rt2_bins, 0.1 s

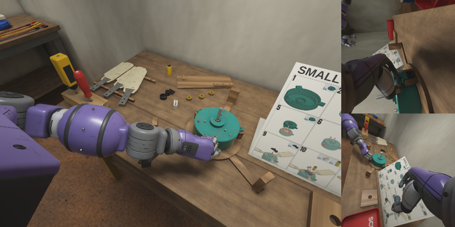R 463 -332 322, 0 0 -100, 61 79 0, 16, tips 17 25 106, 17 69 108, 6 44 74, -10 40 66. L 462 97 60, 85 -6 -53, 3 100 -7, 0, tips 17 -36 106, 19 -57 108, 7 -43 68, -10 -41 61. Base. Head 32 47. Camera 161 43 490, 58 36 -73, 53 -85 0

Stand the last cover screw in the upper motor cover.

0 128 128 128 128 128 128 212 128 128 128 128 128 128 128 128 128 128 128 128 128 129 128 128 128 128 255 128 128 128 128 128 128 128 128 128 128 128 128 128 128 128 128 128
